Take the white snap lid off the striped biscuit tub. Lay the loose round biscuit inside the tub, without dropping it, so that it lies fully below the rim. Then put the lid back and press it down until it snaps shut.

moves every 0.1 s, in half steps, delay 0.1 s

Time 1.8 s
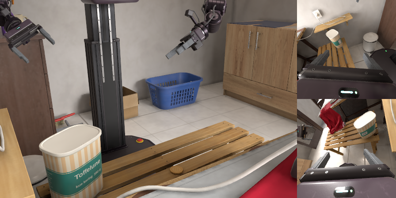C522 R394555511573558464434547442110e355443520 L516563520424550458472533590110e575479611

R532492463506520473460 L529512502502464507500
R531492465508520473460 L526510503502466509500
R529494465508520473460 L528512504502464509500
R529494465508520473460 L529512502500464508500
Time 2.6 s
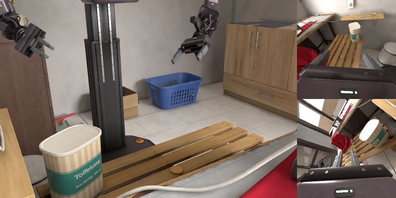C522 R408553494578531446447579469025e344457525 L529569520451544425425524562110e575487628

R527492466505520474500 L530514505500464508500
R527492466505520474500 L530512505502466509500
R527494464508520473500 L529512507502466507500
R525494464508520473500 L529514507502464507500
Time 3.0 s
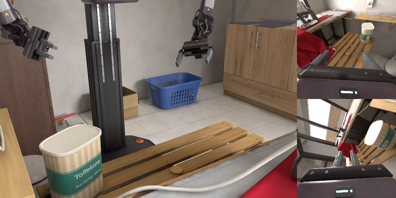C522 R414552486574519435461590481025e341467527 L536572521471542414410518540110e574490632

R525494464508520473500 L529514507502464509500
R525494466508520473500 L529512507500466508500e497512495
R525494466508520473500 L529514508500466506500
R525496466508520473500 L531514507502464507500
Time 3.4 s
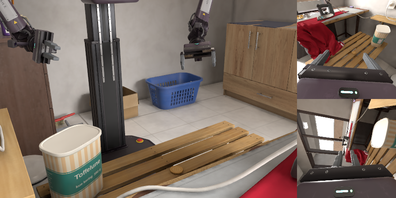C522 R420551477566508425479597492025e340478529 L543576522492542410402512514110e573493633

R525494466508520473500 L531514509502464507500
R525494466508520473500 L528514510502466507500
R517496476506514481500 L528514510502466509500
R507498492502506492500 L531514509502464509500
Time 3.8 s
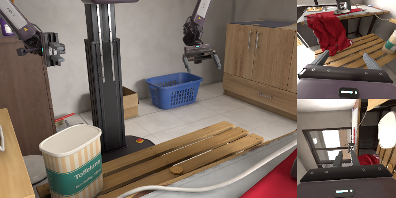C522 R426550469555500417498600500025e342491531 L549579524514544411401506487110e572497632

L531514509502464507500
L528514510500466506500
L522510511501474504500
hold
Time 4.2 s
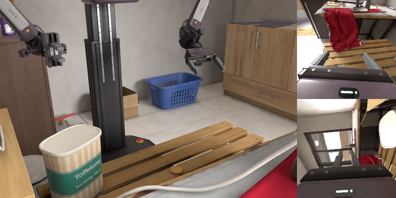C522 R426550468554500416500600500025e342493532 L556583526534547418407501462110e570502630

hold
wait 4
R501498504 L499498502
hold
hold
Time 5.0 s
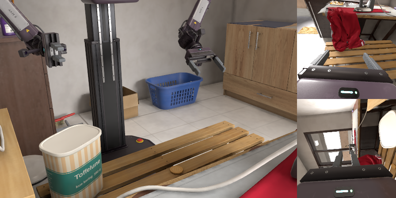C522 R426550468554500416500600500025e342493532 L556583526536547419408501460110e570503630

R499498502
R499500502 L499502502
R499508502e500512500 L499508502e501508496
R499520502e500522500 L499520502e501520496
R499528502e500532500 L499528502e500530500
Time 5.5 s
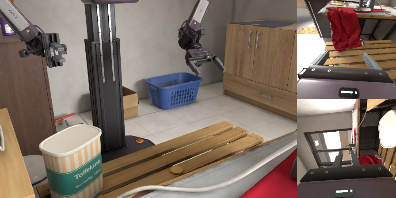C522 R426551469554500416500600500025e342494532 L556584526536547419408501460110e570504630

R499536502e500538500 L499536502e501538498
R499544502e502548501 L499546502e499544498
R499548502e501550502 L499550502e497548495
R499546502e501548502 L499546502e499546498
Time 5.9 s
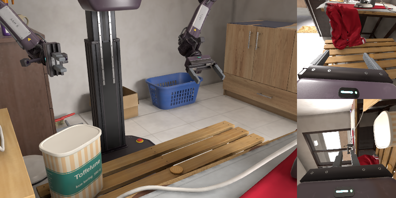C522 R426559468554500416500600500025e342502532 L556592526536547419408501460110e570512629

R499542502e500544500 L499540502e500542500
R499540502e501542498 L499538502e500540500
R499538502e500542500 L499540502e501540498
R499540502e500544500 L499542502e501542498
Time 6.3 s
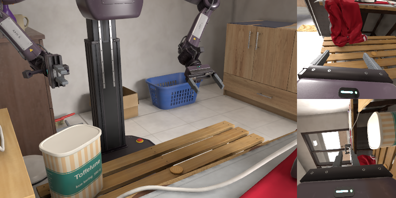C522 R426570468554500416500600500025e343512532 L556602526536547419408501460110e569522629

R501540502e500544500 L501540502e500542500
R499540502e500544500 L501540502e500542500
R499542502e501544498 L499542502e500544500
R499540502e501544498 L499542502e500544500
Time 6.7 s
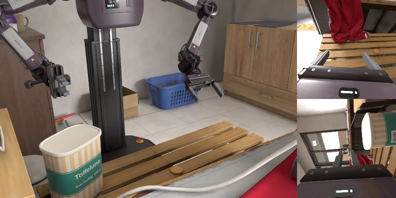C522 R426579468554500416500600500025e342522532 L557612526536547419408501460110e570531629

R499542502e500544500 L499544502e498544499
R499538502e500542500 L500538500e500540500
R501538502e500542500 L500538500e501540498
R499540502e500542500 L499540502e501542498
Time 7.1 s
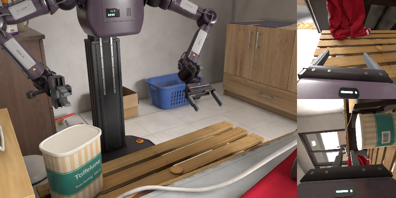C522 R426589468554500416500600500025e342532532 L556622526536547419408501460110e569541629

R499542502e500544500 L499542502e500542500
R499540502e501542498 L499540502e500542500
R499538502e501542498 L499538502e500542500
R499534502e501538498 L499534502e501540502
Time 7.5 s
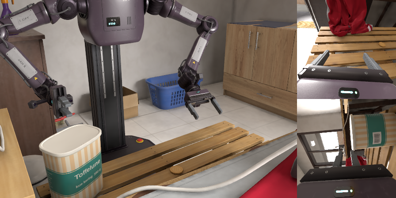C522 R426598469554500416500600500025e343541532 L556631526536547419408501460110e569550629

R499528502e499532498 L499528502e503534503
R499516502e499522498 L499518502e502522501
R501506502
hold
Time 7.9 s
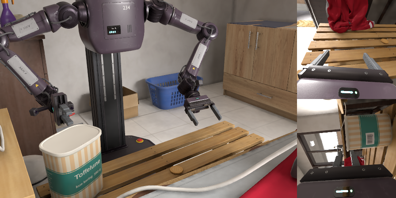C522 R426605469554500416500600500025e342548532 L556637526536547419408501460110e570558630

hold
L499502502
hold
R500500500
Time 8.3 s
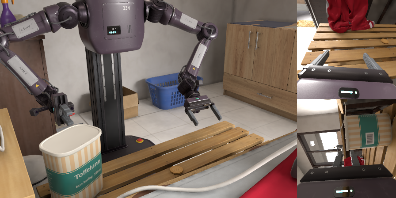C522 R426605469554500416500600500025e342548532 L556638526536547419408501460110e570558630

R508500486
R518502468
R523502459 L500500500
R525502457
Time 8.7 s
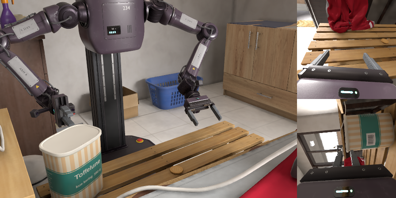C522 R428605465554500416500600500025e343550532 L556638526536547419408501460110e570558629

R520502466
R513500479
R510500486
R510498486
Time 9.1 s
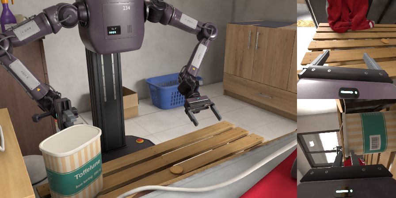C522 R432606457554500416500600500025e345553531 L556638526536547419408501460110e570558629

hold
hold
R499498502500502500475
hold
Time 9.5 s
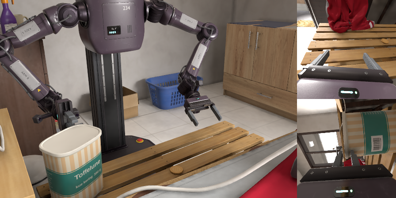C522 R434606455554500416500600500025e346554530 L556638526536547419408501460110e570558629

hold
hold
hold
hold
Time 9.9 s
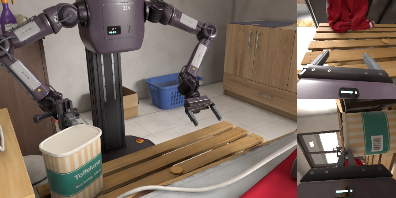C522 R434606455553500415500600500009e346554531 L556638526536547419408501460110e570558629

hold
hold
R501484502
R505466504500498500500
R511458505
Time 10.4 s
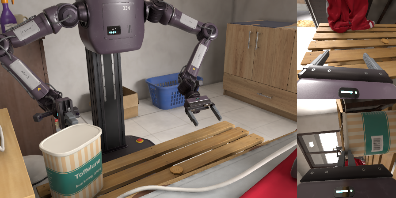C522 R434604455554501416500600501009e345553530 L556638526536547419408501460110e570558629

R522464511498496499500
R546478522496490499500
R571490533496482499500
R582498539498480499500
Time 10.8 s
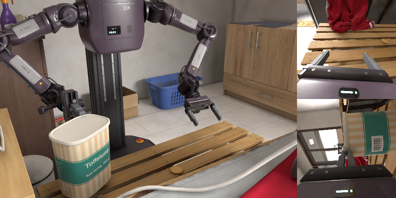C522 R442598459558500419500600500009e345551529 L556638526536547419408501460110e570558629

R584498539498480499500
R584496539500480500500
R584498539500480500500
R582498541498478499500
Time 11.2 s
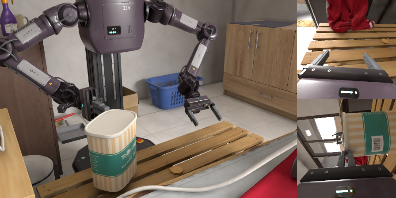C522 R461598467570500429500600500009e349558529 L556638526536547419408501460110e570558629

R582498541498478499500e531530488
R582498539500480500500
R582498539500480500500
R582498541498480499500
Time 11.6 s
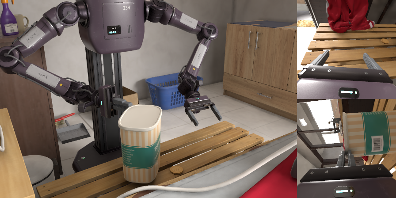C522 R480598475581500441500600500009e355565527 L556638526536547419408501460110e570558629

R580496540498480499500
R580498540500480500500
R580498540500480500500
R580498540498480499500
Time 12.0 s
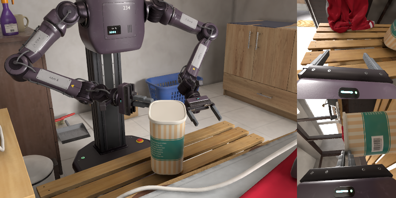C522 R498598484589500454500600500009e364573525 L556638526536547419408501460110e570558629

R580496540498480499500
R580498540500480500500
R578498540500480500500e560518480
R578498540499480498500e562514481
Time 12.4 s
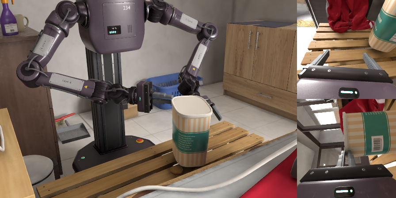C522 R517598493595500469500600500009e376579523 L556638526536547419408500460110e570558629

R578496540499480498500
R580496540500480500500
R578498540500482500500
R577498541498482499500
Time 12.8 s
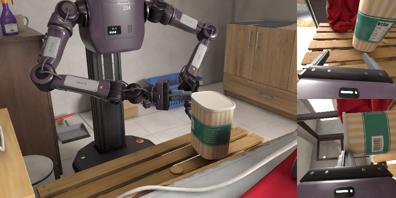C522 R535598502599500484500600500009e390582519 L557638526536547419408500460110e570558629

R572500538498482499500
R551504525500486500500
R527514516500492500500
R510520507
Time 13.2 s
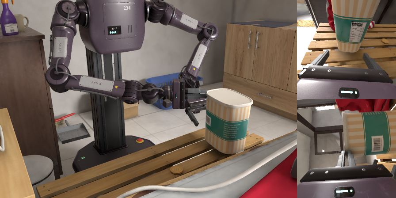C522 R549599509600500496500600500009e405583518 L557638526536547419408500460110e570558629

R501522502
R499522502
R499522502
R499512502
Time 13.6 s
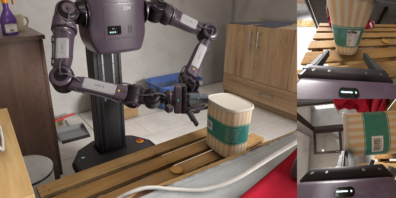C522 R551605510600500496500600500009e407584520 L557638526536547419408500460110e570558629

R498504501
hold
hold
L514506467
L529510436499500502500
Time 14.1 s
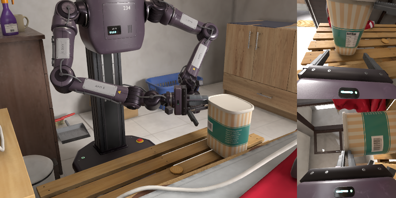C522 R551605510600499496501600499009e408585521 L557638526536547419408500460110e570558629

L529506438
L519504458500500500500
L513500468
L512498474
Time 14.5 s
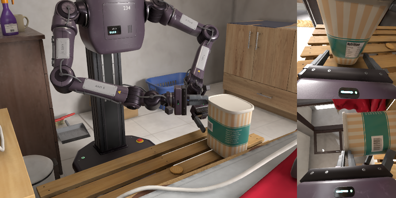C522 R551606510600499496501600499009e408585520 L562640514535547419408500460110e569560623

L505498485
hold
hold
L499498502500500500460
L499498502500500500460
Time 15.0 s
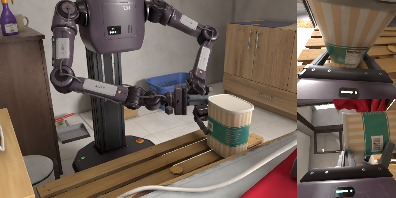C522 R551606510600499496501600499009e408585520 L564640510535547419408500460110e569560621

L498498501500500500460
hold
L498498501500500500460
L498498501500500500490
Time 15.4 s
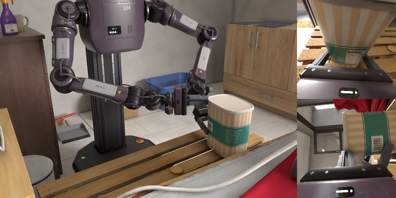C522 R551606510600499496501600499009e408585521 L564640510535547419408499460105e569560621

L498498501500500500490
L498498501500500500490
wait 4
R498494499
R498486499
R498478499
R498472501
R498460501
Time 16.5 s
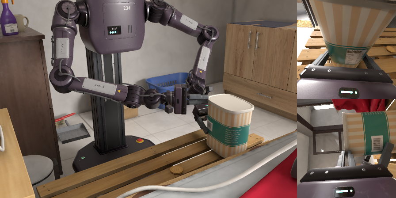C522 R551605509600501496499600500009e407584520 L564639510535546418408498460105e569560621

R489464501500502500500
R458470502500510500500
R423482507501516498500 L498498499500500500510
R404486507501520498500
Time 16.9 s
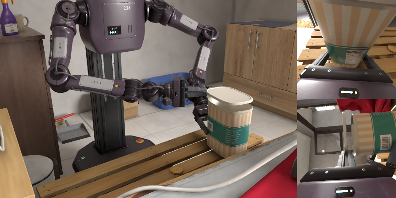C522 R547597510600501493499600500009e402583519 L564640510535547419408500460105e569560621

R398488506501522498500e413496518
R398490506501524498500e417490521
R406492508498522499500
R442494506498514499500
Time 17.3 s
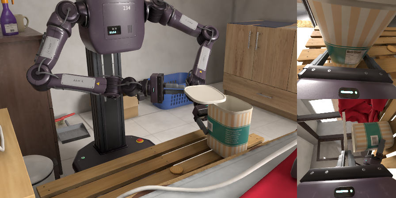C522 R525595511597500476500600500009e383583523 L564640510535547419408500460110e569560621

hold
hold
R500500500
hold
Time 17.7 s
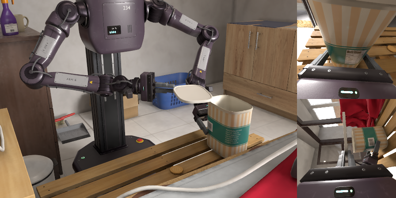C522 R518594511596500470500600500009e377582525 L564640510535547419408500460110e569560621

hold
hold
R496500501
hold
hold
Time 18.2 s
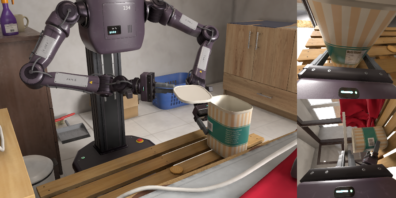C522 R517594511596500470500600500009e377582525 L564640510535547419408500460110e569560621

hold
R455494504500510500500 L479494542
R412490508500520500500 L459492577500502500500
R395488511501522498500 L442492569506512500500
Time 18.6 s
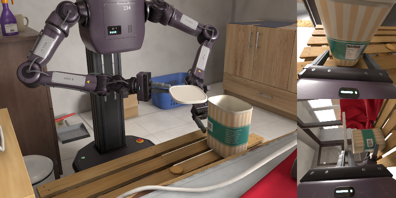C522 R511594511594501466499600500009e374581526 L561640516535547419408500460110e569560623

R395490509501522498500 L434496539513522500500
R398492506498524499500 L430500519515528498500
R405492503498522499500 L428502512517532499500
R441494503498514499500 L428502512519532499500e509478496
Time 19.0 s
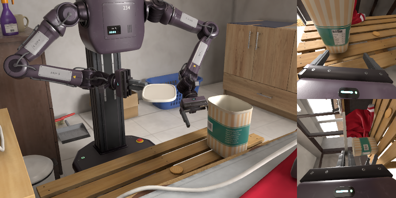C522 R488592513587500450500600500009e358574533 L546639524521555419403503477110e571556629

R480496503 L429500508518532501460e510478488
L437500488516530501460
L447502466516528501460
L458500438515524500500
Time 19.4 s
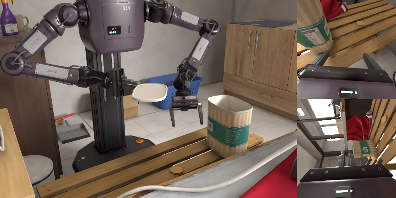C522 R483591514585500447500600500009e354572535 L532640523503565424400505501109e572552627

L469500414513520500464
L472500402513520500500
L475498401513520500500
L477498401513520500500
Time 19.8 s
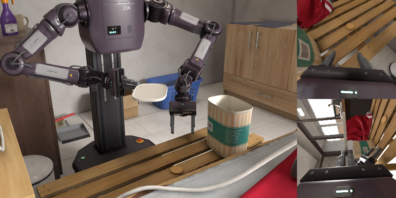C522 R483591513585500447500600500009e354572535 L525640503491572432402504518066e570554610

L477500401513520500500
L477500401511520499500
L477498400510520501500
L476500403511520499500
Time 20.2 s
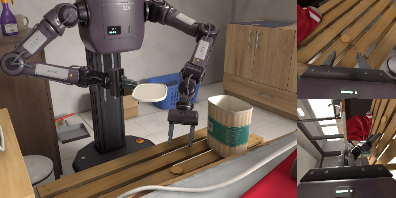C522 R483591513585500447500600500009e354572535 L520641481481578441406502533066e561554588

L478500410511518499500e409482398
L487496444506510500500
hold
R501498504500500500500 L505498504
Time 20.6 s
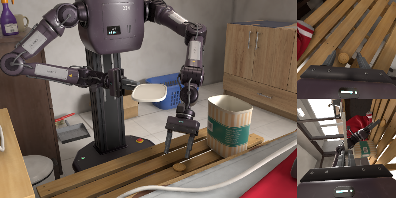C522 R483591513585500447500600500009e354572535 L516641465475582449410499543066e545551569

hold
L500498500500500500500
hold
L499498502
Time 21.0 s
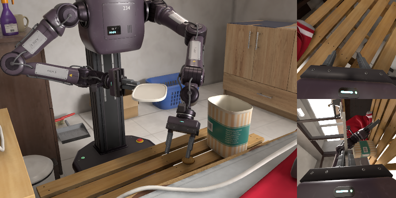C522 R483591514585500447500600500009e354571535 L516641465475582448410500543066e545551568

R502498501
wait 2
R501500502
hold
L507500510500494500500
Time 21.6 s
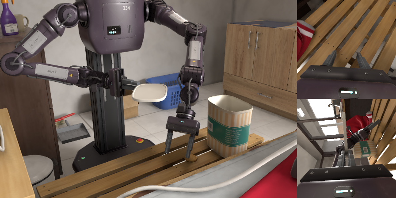C522 R483591513585500447500600500009e354572535 L516641465475582448410500543066e545551568

L519500527500480500500
R501498504 L528498539500468500500
L533498545500464500500
L531498543500464500500
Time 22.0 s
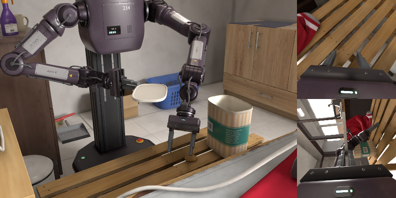C522 R483591513585500447500600500009e354572535 L520641470483582446405500530066e551552574

L531498543498464499500
L531498543498466499500
L531498544500466500500
L525498536500472500500
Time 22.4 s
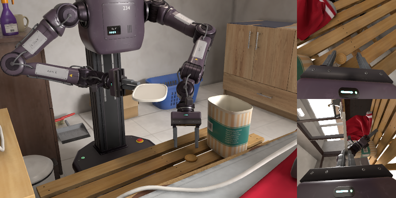C522 R483591513585500447500600500009e354572535 L527640479498582442400500503066e558554583

L511500518500486500500
hold
hold
L499498502
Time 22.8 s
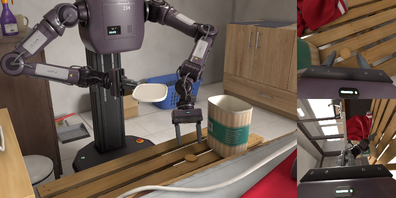C522 R483591513585500447500600500009e354572535 L530641484506582443401500490066e560555586

L500500500
L502516492
L503536482
L502544480
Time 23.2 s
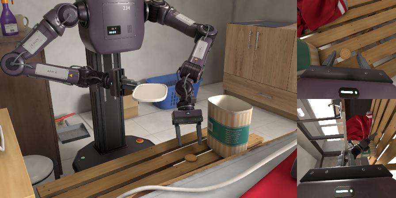C522 R483591514585500447500600500009e355572535 L531642483506582443401500490066e559555586

L501540482
L503532490
L501524498
L499512502
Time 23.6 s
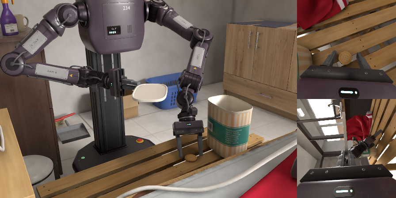C522 R483591513585500447500600500009e354572535 L531651479506582443401500490066e554560581

hold
hold
L502498501500500500497
L502498501500500500496
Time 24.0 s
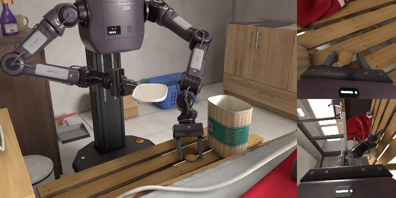C522 R483591513585500447500600500009e354572535 L531653479506582443401500490066e553560581

L499498502
hold
L499498502500500500497
hold
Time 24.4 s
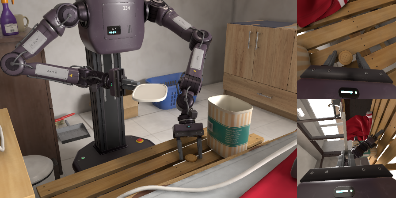C522 R483591513585500447500600500009e354572535 L531653479506582443401500490059e553560581

L500498500500500500497
hold
L499498502500500500497
hold
